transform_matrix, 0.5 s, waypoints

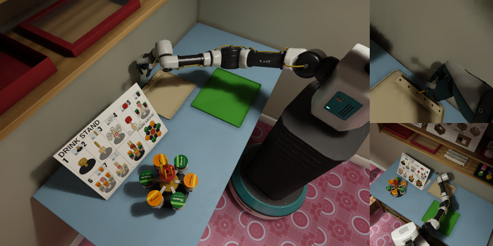R 394 -811 926, 3 -9 -100, 39 -91 10, 6, tips 15 31 124, 15 62 125, 6 43 74, -9 40 66, -21 39 60. Base. Camera 819 -67 1745, -37 -38 -84, -72 69 0
matrix: 0.920 0.391 0.034 0.394 0.393 -0.915 -0.093 -0.811 -0.005 0.099 -0.995 0.926; gripper: 0.006; thumb: 0.015 0.031 0.124; index: 0.015 0.062 0.125; middle: 0.006 0.043 0.074; ring: -0.009 0.040 0.066; little: -0.021 0.039 0.060
base: 0.000 0.000 0.000

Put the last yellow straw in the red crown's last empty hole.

matrix: 0.916 0.399 0.040 0.388 0.401 -0.911 -0.097 -0.803 -0.002 0.105 -0.994 0.899; thumb: 0.015 0.032 0.124; middle: 0.006 0.044 0.074; little: -0.021 0.039 0.059
